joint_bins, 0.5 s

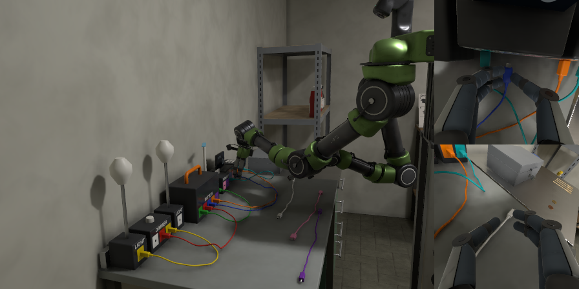R joints -33 -25 140 -36 -73 131, 409 -232 54, 49 -75 -45, -66 -65 37, 21, tips 0 -19 145, 12 19 147, -12 19 146. L joints -33 45 65 25 -77 120, 663 -187 49, 25 2 -97, 2 -100 -2, 9, tips 0 15 144, 12 -11 145, -12 -12 145. Torso joints 565. Base. Camera 148 1360 526, 36 -91 -20, -93 -36 -4

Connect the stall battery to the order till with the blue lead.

128 128 128 128 128 128 41 128 128 128 128 128 128 128 128 128 132 142 101 136 133 122 0 128 128 128 128 128 128 128 128 128 128 128 128 128
